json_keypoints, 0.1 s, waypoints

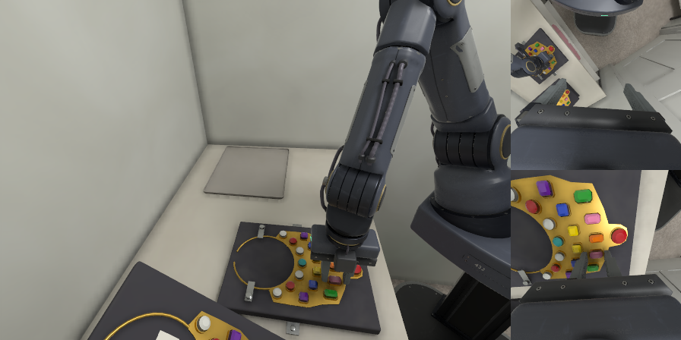R 423 -259 44, 0 0 -100, -65 76 0, 31. L 376 31 466, 0 0 -100, 0 100 0, 110. Base. Camera 722 -117 518, -50 -65 -57, -77 64 -5
{"right": {"points": [423.4, -258.8, 164.3, 439.6, -278.3, 44.3, 406.3, -239.7, 44.3]}, "left": {"points": [376.3, 30.8, 586.5, 376.1, 95.9, 466.5, 376.1, -34.1, 466.4]}, "base": [0.0, 0.0, 0.000]}

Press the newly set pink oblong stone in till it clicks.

{"right": {"points": [422.8, -259.6, 161.4, 439.9, -278.8, 41.4, 406.0, -239.4, 41.5]}, "left": {"points": [377.0, 30.9, 586.0, 376.9, 95.9, 466.1, 376.9, -34.1, 466.0]}, "base": [0.3, -0.2, 0.000]}
